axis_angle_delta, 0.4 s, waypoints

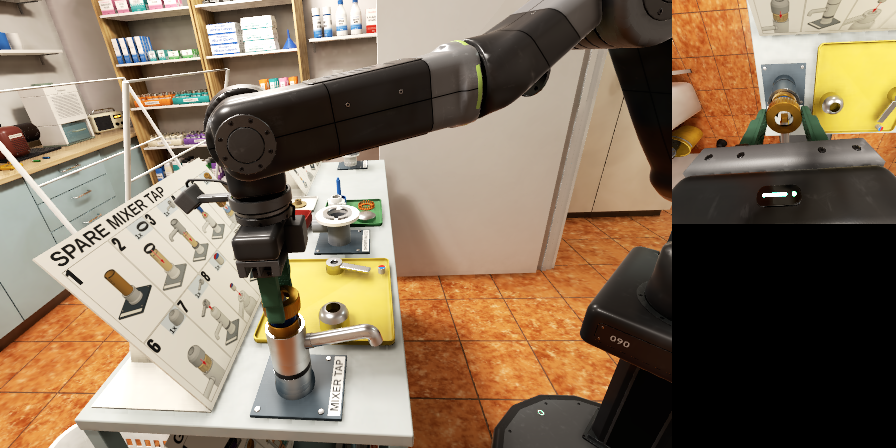R 638 -363 1027, 0 0 -100, -67 -74 0, 48. Camera 793 -28 1308, -55 -71 -45, -77 64 -8

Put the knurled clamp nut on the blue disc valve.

position: 0.1 0.0 -0.8; gripper: 3.8
